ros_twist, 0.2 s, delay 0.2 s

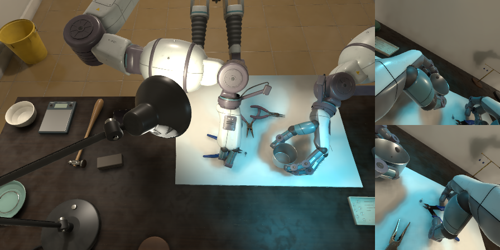R 776 3 9, 3 -1 -100, 99 -17 3, 30, tips 24 23 133, 25 93 135, 8 54 93. L 817 157 68, 33 -83 -45, -93 -37 0, 54, tips 22 -20 153, 30 -94 154, 6 -95 153. Camera 1100 -86 741, -50 -5 -87, -3 100 -5

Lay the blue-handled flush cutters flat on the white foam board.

right_twist: {linear: {x: -0.001, y: 0.004, z: -0.019}, angular: {x: 0.00, y: 0.00, z: 0.00}}
right_gripper: {position: 0.030}
right_thumb: {thumb_x: 0.000, thumb_y: 0.000, thumb_z: 0.000}
right_index: {index_x: 0.000, index_y: 0.000, index_z: 0.000}
right_middle: {middle_x: 0.000, middle_y: 0.000, middle_z: 0.000}
left_twist: {linear: {x: 0.000, y: 0.000, z: 0.000}, angular: {x: 0.00, y: 0.00, z: 0.00}}
left_gripper: {position: 0.039}
left_thumb: {thumb_x: 0.000, thumb_y: 0.000, thumb_z: 0.000}
left_index: {index_x: 0.000, index_y: 0.000, index_z: 0.000}
left_middle: {middle_x: 0.000, middle_y: 0.000, middle_z: 0.000}
